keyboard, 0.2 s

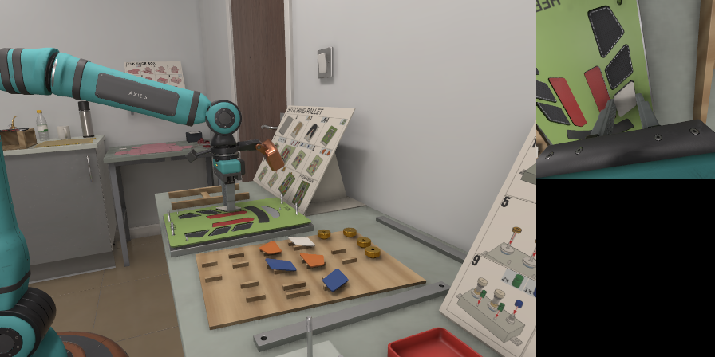R -113 276 868, 0 100 0, -34 0 94, 36. Camera 310, -1 24 97, 100 4 0

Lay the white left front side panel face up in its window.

> z15
